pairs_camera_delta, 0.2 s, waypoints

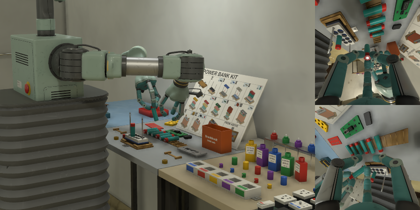R 54 38 2109, -23 80 55, -40 44 -80, 30, tips 0 -23 147, 20 12 147, -20 11 146. L -20 1 2148, 28 90 -35, 72 4 69, 14, tips 0 14 147, 14 -8 146, -13 -7 147. Base. Camera 577, -1 -98 -20

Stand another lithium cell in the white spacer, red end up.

R: position x=+11 y=+25 z=+7 rotation rx=-5.7 ry=-18.4 rz=-17.0 grip=+1 thumb thumb_x=+0 thumb_y=+0 thumb_z=+0 index index_x=+0 index_y=+0 index_z=+0 middle middle_x=+0 middle_y=+0 middle_z=+0 | L: position x=-24 y=+16 z=-18 rotation rx=+16.1 ry=+18.9 rz=+4.4 grip=-14 thumb thumb_x=+0 thumb_y=-6 thumb_z=-3 index index_x=-7 index_y=+4 index_z=-3 middle middle_x=+8 middle_y=+3 middle_z=-4 | base forward=+0 left=+0 turn_left=+0.0
